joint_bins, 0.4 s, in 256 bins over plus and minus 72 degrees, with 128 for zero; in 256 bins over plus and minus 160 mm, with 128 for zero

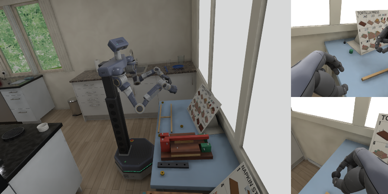R joints 22 37 -47 95 44 -69 33, 523 22 183, -12 58 -81, 97 24 2, 5, tips 15 34 124, 15 63 125, 6 45 62, -10 42 56, -22 42 51. L joints 85 39 -74 105 76 -69 12, 462 222 175, 0 -66 -75, -100 6 -5, 30, tips 15 -24 124, 24 -69 126, 6 -70 125, -10 -40 66, -21 -39 60. Torso joints 658. Base. Camera 559 -1501 887, -19 88 -43, 98 14 -13

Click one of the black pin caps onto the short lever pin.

129 128 128 128 129 128 127 0 128 128 128 128 128 128 128 128 128 128 128 128 128 128 128 128 128 128 129 127 128 129 79 128 128 128 128 128 128 128 128 128 128 128 128 128 128 128 128 126 106 128
